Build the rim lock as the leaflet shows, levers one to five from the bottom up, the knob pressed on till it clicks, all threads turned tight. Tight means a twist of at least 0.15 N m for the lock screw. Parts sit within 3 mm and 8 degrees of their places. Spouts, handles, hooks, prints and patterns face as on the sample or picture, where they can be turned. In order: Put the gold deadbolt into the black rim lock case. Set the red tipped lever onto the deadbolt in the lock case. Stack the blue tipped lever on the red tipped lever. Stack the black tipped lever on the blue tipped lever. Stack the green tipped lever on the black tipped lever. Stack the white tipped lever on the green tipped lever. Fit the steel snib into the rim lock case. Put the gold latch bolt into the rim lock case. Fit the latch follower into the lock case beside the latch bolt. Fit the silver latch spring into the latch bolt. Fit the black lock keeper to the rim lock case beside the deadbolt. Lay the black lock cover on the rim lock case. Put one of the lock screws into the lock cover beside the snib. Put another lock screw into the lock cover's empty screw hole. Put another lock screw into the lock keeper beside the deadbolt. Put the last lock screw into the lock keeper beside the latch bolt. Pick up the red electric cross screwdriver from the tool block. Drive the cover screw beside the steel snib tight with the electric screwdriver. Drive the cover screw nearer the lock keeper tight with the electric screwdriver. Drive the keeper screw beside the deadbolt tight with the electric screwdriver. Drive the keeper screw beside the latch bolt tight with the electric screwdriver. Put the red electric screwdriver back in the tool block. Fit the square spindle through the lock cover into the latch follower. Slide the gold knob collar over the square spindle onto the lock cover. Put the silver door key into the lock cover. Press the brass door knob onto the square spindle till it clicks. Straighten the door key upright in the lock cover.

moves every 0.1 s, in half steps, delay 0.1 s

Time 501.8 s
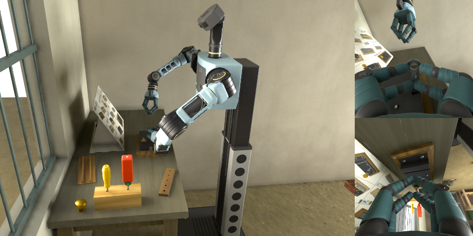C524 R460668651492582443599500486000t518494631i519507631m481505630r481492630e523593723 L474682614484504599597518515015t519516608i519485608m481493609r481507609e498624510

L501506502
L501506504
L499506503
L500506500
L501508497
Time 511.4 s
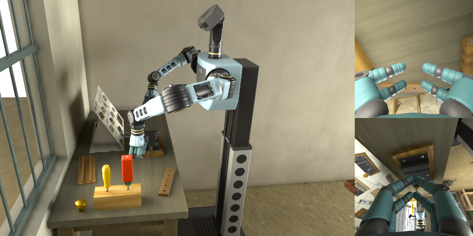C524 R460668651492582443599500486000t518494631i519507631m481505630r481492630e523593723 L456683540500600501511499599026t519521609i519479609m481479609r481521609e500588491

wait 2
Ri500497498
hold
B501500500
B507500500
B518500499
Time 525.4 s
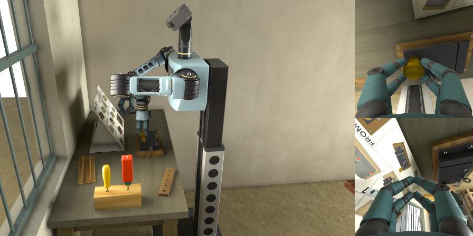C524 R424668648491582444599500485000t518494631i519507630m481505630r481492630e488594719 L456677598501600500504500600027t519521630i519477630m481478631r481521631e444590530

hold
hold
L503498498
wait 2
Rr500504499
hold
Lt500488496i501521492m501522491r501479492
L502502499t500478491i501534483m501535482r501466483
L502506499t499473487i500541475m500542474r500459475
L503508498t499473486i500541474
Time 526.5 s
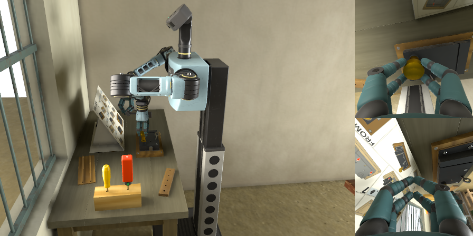C524 R424668648491582444599500485000t518494631i519507630m481505630r481492631e488594719 L456677598501600500504500600025t520520630i519479630m481480630r481520630e444590530

L503510498
L502510499t499475487i501539475r501460474
L502512499t499475488
L502514499
L502518499
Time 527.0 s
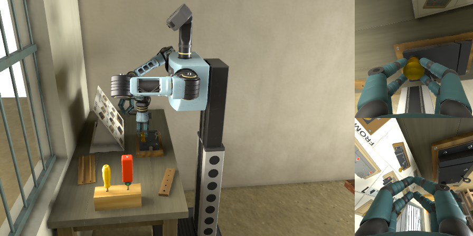C524 R424668648491582444599500485000t518494631i519507630m481505630r481492631e487593719 L456678598501600500504500600022t520518629i519480630m481480630r481520630e444590530

L502522499500500500500
L502524499
hold
Rr500503498
hold
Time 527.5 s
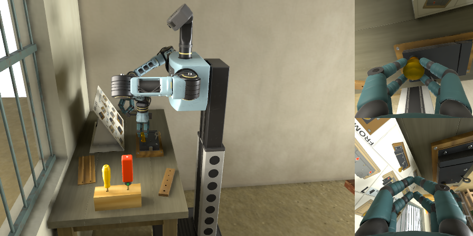C524 R424668648491582444599500485000t518494631i519507630m481505630r481492630e487593719 L456679598501600500504500600023t520518629i519479629m481480630r481519630e444591530

L502522499
Rr500503499
hold
hold
L502524499
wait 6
L502520499t498480491i500534483m500534482r500467482
L502512499t498485494i500527488m500527487r500473487
L502506499t499488496i500522492m500523491r500478491
L502502499t499492497i500516495m500516494r500484494
Rr500504499 L502502499t500497499i500506498m500506498r500494498
Lt500501500i500499500m500499500r500501500
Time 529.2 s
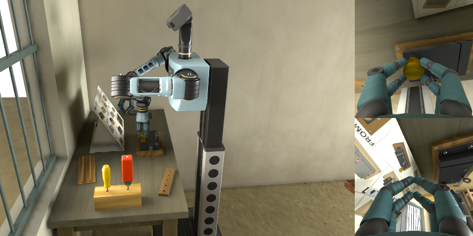C524 R424668648491582444599500485000t518494631i519507630m481505630r481492630e487594719 L456678598501600500504500600024t520519629i519478630m481479630r481520630e444591530

Lt500503500i500498500m500498500r500503500
Lt500504500i500496500m500496500r500504500
hold
Lt500502500r500503500
Lm500499500r500501500
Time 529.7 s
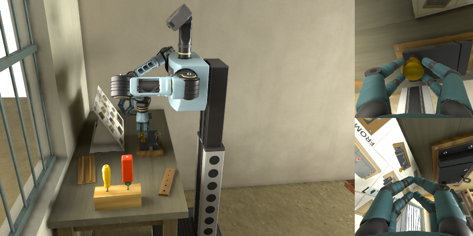C524 R424668648491582444599500485000t518494631i519507630m481505630r481492631e488594719 L456679598501600500504500600034t520524629i519473630m481474630r481525630e444591530

L503498498m500499500
L503490498i500501500
L502478499t498499502i500504501m500503501r500497501
L507460503499498498500i500508501m500504501
L515450509497494495500t499498502i500503501r500496501
L542460532493488490500t500496500i500504500m500505500r500496500
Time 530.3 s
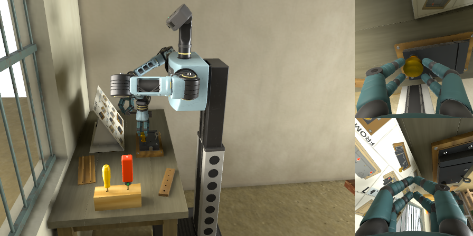C524 R424668648491582444599500485000t518494631i519507630m481505630r481492631e488593719 L457674599502600500504500600029t518523631i519478631m481476631r481523631e444588530

L573480557491484482500t500495500i500503500m500505500r500495500
Rr500503498 L594494575489480479500t500497499i500504499m500504499r500496499
L599502579489478479500t500495499i500509498m500508498r500491498
L587518567489478479500t500499500i500501500m500502500r500498500
Rr500503499 L569536551491480479500t500496499i500504499m500506499r500495499
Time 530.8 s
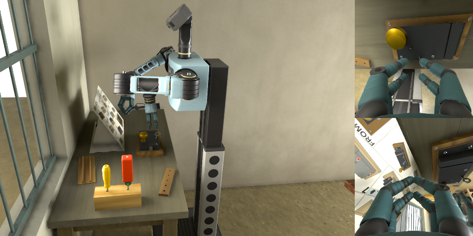C524 R424668648491582444599500485000t518494631i519507630m481505630r481492630e488593719 L473671612515599493490509599016t519517630i519484630m481483630r481515630e445594548

L537548524495486484500t500501501i500497501m500498501r500503501
L511552502497492492500
L496544491e505540492
L495532489t500501500e503536486
L497518492
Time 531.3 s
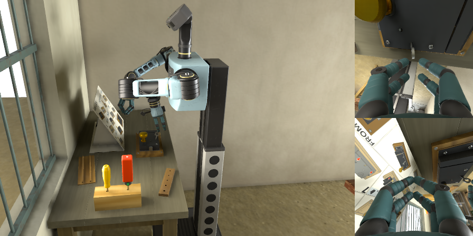C524 R424668648491582444599500485000t518494631i519507630m481505630r481492630e487593719 L479680616525596490483514598019t519517631i519482631m481482631r481517631e447603551

hold
hold
hold
Lt500495500i500504500m500505500r500496500
hold
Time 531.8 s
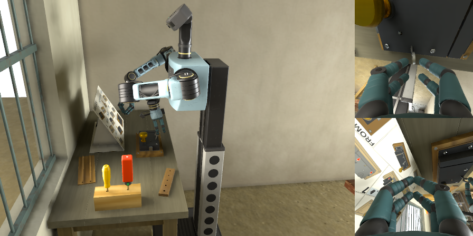C524 R424668648491582444599500485000t518494631i519507630m481505630r481492630e487593719 L479682616524596490483514598018t519517631i519483631m481483631r481517631e447604551

Lt500495500m500505500r500495500
Lt500495500i500504500m500505500r500495500
Rr500504499 Lt500495500i500504500m500505500r500495500
Lt500495500i500504500m500505500r500495500
Lt500495500i500504500m500505500r500495500
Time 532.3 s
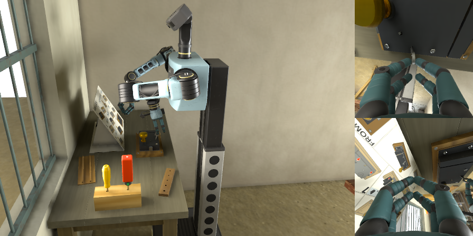C524 R424668648491582444599500485000t518494631i519507630m481505630r481492631e487593719 L479682616524596490483514598004t519509631i519489631m481491631r481510631e447604551

Lt500499500i500501500m500505500r500495500
Lt500498499i500502499m500502499r500499499
Lt500495497i500507497m500506497r500495497
Lt500492496i500511495m500510494r500490494
Lt500492496i500513494m500511494r500488494
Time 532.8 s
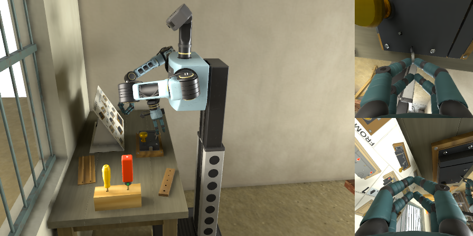C524 R424668648491582444599500485000t518494631i519507630m481505630r481492631e487593719 L479682616524596490483514598001t519506630i519489631m481494630r481506630e447604551

L503498498502500499500r500489495
L501494497502500496500
L497492492507500488500
L492492488511500481500
L487492484516500473500
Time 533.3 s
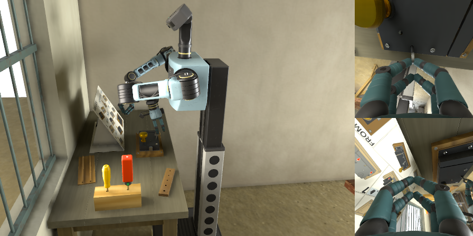C524 R424668648491582444599500485000t518494631i519507630m481505630r481492631e487593719 L478681615530595494484512598000t519506630i519490630m481495630r481506630e447605547

L485492484520502468500
L486492483520502468500
Rr500503498 L487494484518502469500
L492496488514502477500
L495502492507500486500
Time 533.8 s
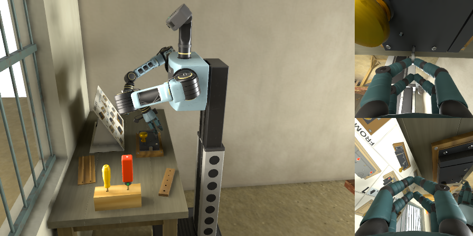C524 R424668648491582444599500485000t518494631i519507630m481505630r481492630e487593719 L475679612551586506487501599000t519506630i519490630m481495630r481506630e447611535

L499504496503500493500t500497499i500506498m500505498r500495498
Lt500501500i500501500m500500499r500499500
Lt500502500i500498500m500498500r500502500
Lt500504500i500496500m500496500r500504500
Lt500507500i500493500m500493500r500507500
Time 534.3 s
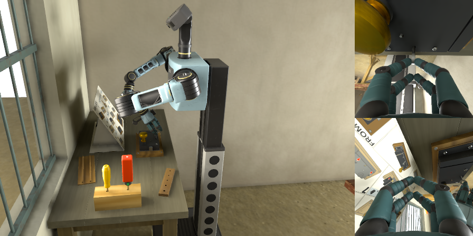C524 R424668648491582444599500485000t518494631i519507630m481505630r481492630e487593719 L475680612554584507487500599005t519509630i519487631m481492630r481508630e447613535

Lt500507500m500493500r500507500
Li500499500
Li500501500m500497501r500503501
L502496499m500498501
L502486499
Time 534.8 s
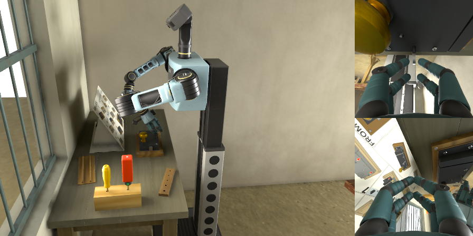C524 R424668648491582444599500485000t518494631i519507630m481505630r481492630e487593719 L475680612554584507487500599015t519516631i519484631m481485631r481515631e447612535

L502470499t500513500i500487500m500487500r500513500
L503450501t500520501i500480500m500480500r500520500
L502434506
L500428512t500509500
L502436513
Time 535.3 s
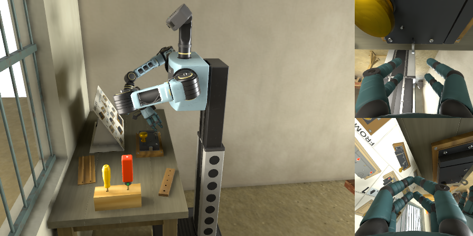C524 R424668648491582444599500485000t518494631i519507630m481505630r481492630e487593719 L475669613554584507487500599053t519535631i519466631m481466631r481534631e446607534

L502452511
L502470506
hold
hold
hold
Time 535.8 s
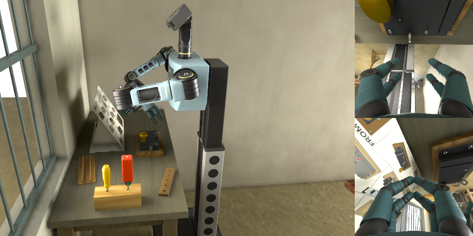C524 R424668648491582444599500485000t518494631i519507630m481505630r481492630e487593719 L475662615554584507487500599055t519536631i519464631m481465631r481535631e445605535

hold
hold
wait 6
Rm500497499r500503499
Rt500493501i500506501m500506501r500495501
Rt500479501i500520501m500520501r500482501
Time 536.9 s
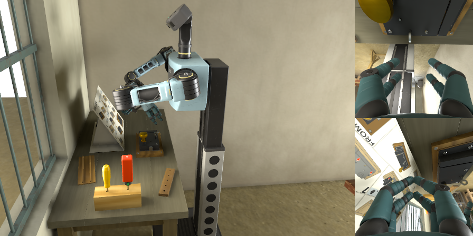C524 R424668648491582444599500485000t518492631i519508631m481506631r481491630e487593719 L475662615554584507487500599055t519536631i519464631m481465631r481535631e445605535

Rt500473501i500527501m500528501r500475501
Rt500479500i500522500m500523500
Rt500490499m500513499
Ri500505499
hold
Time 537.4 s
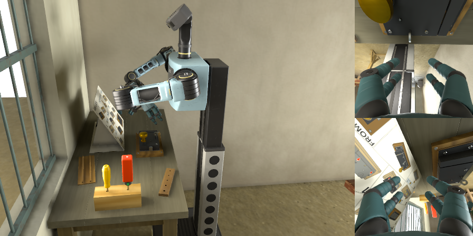C524 R424668648491582444599500485052t518465631i519534631m481533631r481467631e487593719 L475662615554584507487500599055t519536631i519464631m481465631r481535631e445605535

Rt500501500
Ri500499500
hold
Rt500501500m500499500r500501500
hold
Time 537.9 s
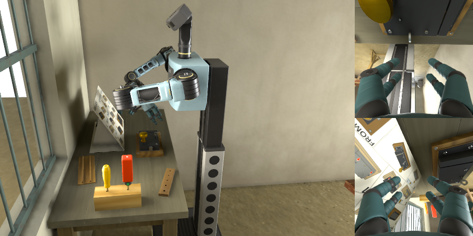C524 R424668648491582444599500485051t518466631i519534631m481534631r481466631e487593719 L475662615554584507487500599055t519536631i519464631m481465631r481535631e445605535

hold
hold
